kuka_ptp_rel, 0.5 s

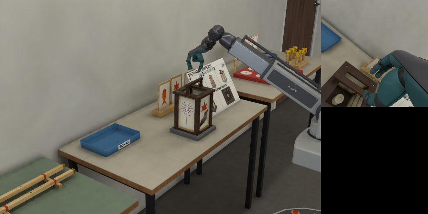R joints -18 120 180 -10 -84 14, 702 197 1147, 0 0 -100, 100 3 0, 40, tips 15 20 122, 24 75 123, 6 75 123, -9 32 78, -18 32 70. Torso joints 516. Base. Camera -512 1974 1820, 58 -72 -38, -78 -63 0

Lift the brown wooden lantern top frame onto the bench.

PTP_REL {A1 0.06, A2 -5.30, A3 -31.5, A4 -0.10, A5 5.23, A6 0.86}
GRIP(23.8)
SET_thumb({thumb_x -0.1, thumb_y 8.1, thumb_z -0.1})
SET_index({index_x 0.0, index_y -10.1, index_z 0.0})
SET_middle({middle_x 0.0, middle_y -8.1, middle_z 0.0})
